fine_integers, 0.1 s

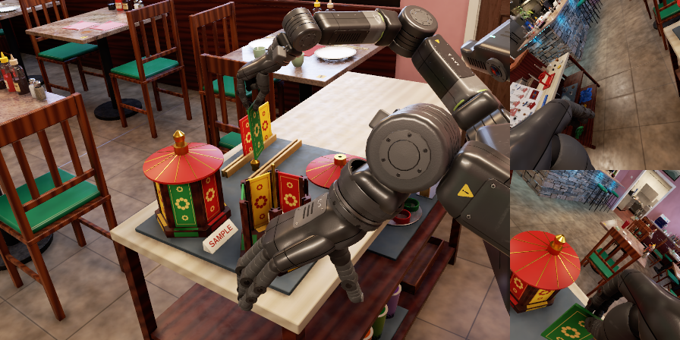R 598 -288 281, 11 -2 -99, 98 -16 11, 0, tips 15 39 123, 23 52 125, 6 52 124, -10 41 57, -22 42 51. L 411 380 344, 0 0 -100, -100 0 0, 96, tips 15 12 123, 21 -106 124, 4 -106 125, -13 -107 122, -28 -104 102. Base. Camera 360 788 748, 19 -84 -51, -98 -18 -8
59757,-28818,28058,23277,19803,1135,0,1478,3919,12288,2321,5169,12515,619,5212,12446,-986,4120,5668,-2202,4152,5144,41053,37959,34437,-22221,22200,-23,9600,1501,1197,12309,2112,-10564,12424,397,-10618,12530,-1257,-10692,12154,-2816,-10437,10222,0,0,0

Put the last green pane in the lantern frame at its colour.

56399,-24588,30577,22494,20712,1180,0,2188,7984,9738,1758,2947,11297,414,3196,11132,-988,4249,5598,-2164,4140,5152,41008,37965,34468,-22220,22200,-36,9600,1501,1197,12309,2112,-10564,12424,397,-10617,12530,-1257,-10692,12154,-2816,-10436,10223,-12,-6,0
